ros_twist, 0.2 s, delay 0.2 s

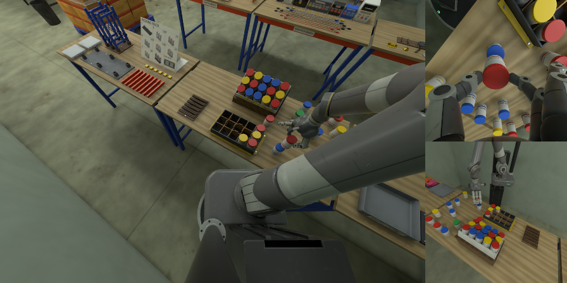R 360 -276 183, 4 0 -100, 98 21 4, 46, tips 0 -37 175, 30 106 172, 0 33 178, -30 101 174. Base. Camera 3 157 857, 45 0 -89, 0 -100 0

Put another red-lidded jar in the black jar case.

twist: {linear: {x: 0.117, y: 0.215, z: 0.004}, angular: {x: -0.01, y: -0.01, z: 0.02}}
gripper: {position: 0.032}
thumb: {thumb_x: 0.000, thumb_y: -0.005, thumb_z: 0.002}
index: {index_x: 0.000, index_y: 0.000, index_z: 0.000}
middle: {middle_x: 0.000, middle_y: 0.000, middle_z: 0.000}
ring: {ring_x: 0.000, ring_y: -0.008, ring_z: 0.003}
cmd_vel: {linear: {x: 0.000, y: 0.000}, angular: {z: 0.00}}
